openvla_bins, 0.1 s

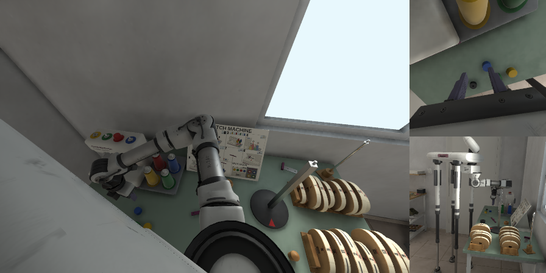R -342 270 619, 0 70 72, 95 22 -22, 46. Base. Head 29 46. Camera 1480, 0 -70 -72

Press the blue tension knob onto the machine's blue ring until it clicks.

132 142 130 127 128 128 107 128 128 128 128 128
